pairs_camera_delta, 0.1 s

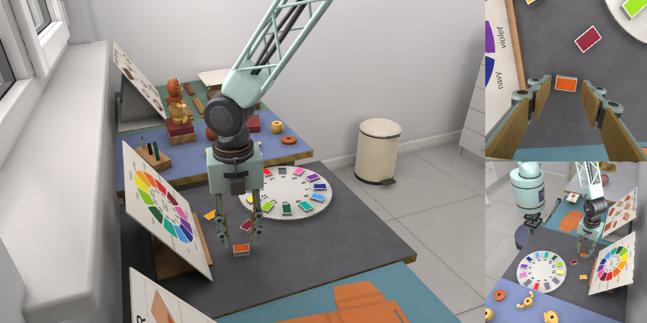R -6 188 890, 6 86 51, 99 -10 6, 55. Base. Camera 664, -6 -86 -50

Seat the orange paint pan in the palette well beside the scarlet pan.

position x=+0 y=+4 z=+1 rotation rx=-0.5 ry=-0.2 rz=+0.1 | base forward=+0 left=+0 turn_left=+0.0
